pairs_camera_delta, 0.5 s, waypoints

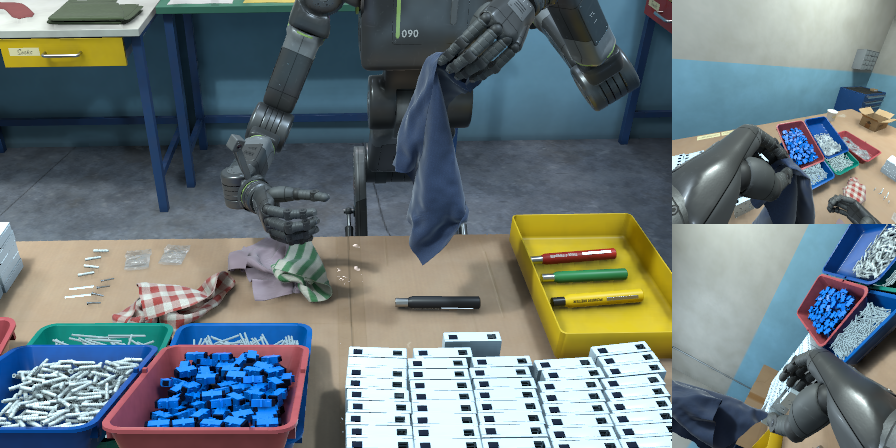R -34 -30 1210, 94 0 -34, -29 52 -80, 45, tips 15 17 124, 21 77 125, 4 77 125, -13 77 121, -28 79 109. L 166 -243 1044, -71 60 36, 15 -37 92, 0, tips 16 -46 121, 21 -59 125, 4 -59 124, -12 -55 122, -28 -57 109. Base. Camera 808, -1 -85 -53

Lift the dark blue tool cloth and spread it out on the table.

R: rotation rx=+0.1 ry=+0.0 rz=+0.0 grip=+1 thumb thumb_x=+0 thumb_y=+0 thumb_z=+0 index index_x=+0 index_y=+0 index_z=+0 middle middle_x=+0 middle_y=+0 middle_z=+0 ring ring_x=+0 ring_y=+0 ring_z=+0 little little_x=+0 little_y=+0 little_z=+0 | L: position x=+1 y=+0 z=+0 thumb thumb_x=+1 thumb_y=-8 thumb_z=-3 index index_x=+0 index_y=+8 index_z=-2 middle middle_x=+0 middle_y=+0 middle_z=+0 ring ring_x=+0 ring_y=+0 ring_z=+0 little little_x=+0 little_y=+0 little_z=+0 | base forward=+0 left=+0 turn_left=+0.0
